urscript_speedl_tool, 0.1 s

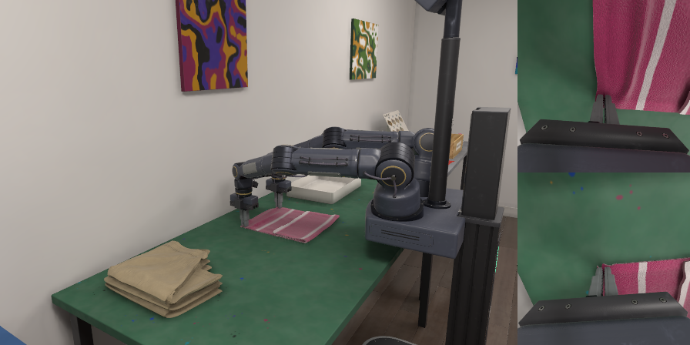R 80 600 1765, 0 100 0, 83 0 -56, 3. L -69 600 1546, 0 100 1, 82 0 -57, 3. Base. Camera 1416, 0 24 97, 100 2 0

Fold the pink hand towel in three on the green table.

speedl(in_tool([0.000, 0.000, 0.000, 0.00, 0.00, 0.00]), a=5) # right
rq_move(247) # right
speedl(in_tool([0.000, 0.000, 0.000, 0.00, 0.00, 0.00]), a=5) # left
rq_move(247) # left
set_base([0.000, 0.000, 0.00])
